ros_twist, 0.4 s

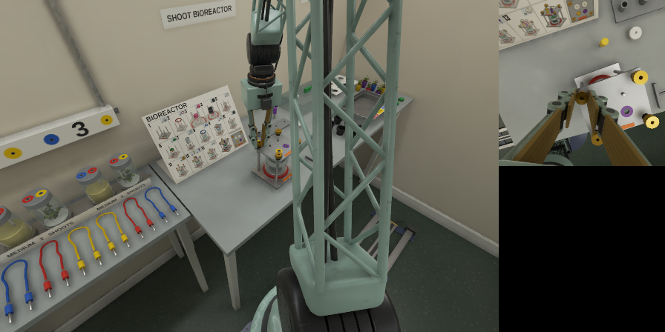R 549 -355 185, -1 0 -100, -42 -91 0, 25. Base. Camera 41 155 738, 54 -48 -69, -67 -74 0

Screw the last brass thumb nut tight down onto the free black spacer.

twist: {linear: {x: 0.000, y: 0.000, z: 0.000}, angular: {x: 0.00, y: 0.00, z: 0.00}}
gripper: {position: 0.040}
cmd_vel: {linear: {x: 0.000, y: 0.000}, angular: {z: 0.000}}
